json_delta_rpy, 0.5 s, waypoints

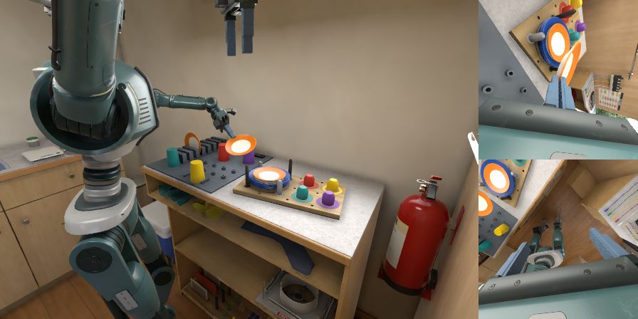R 360 -209 1374, 0 0 -100, 0 -100 0, 110. L 470 273 1035, 31 -74 -60, -15 -66 73, 2. Base. Camera 200 -749 1341, 26 89 -37, 96 -29 -2

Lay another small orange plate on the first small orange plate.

{"right": {"position": {"x": -0.2, "y": -0.2, "z": 0.0}}, "left": {"position": {"x": 77.9, "y": -102.5, "z": -52.0}, "rotation": {"roll": -12.8, "pitch": 15.4, "yaw": 13.3}, "grip": 0.00}}
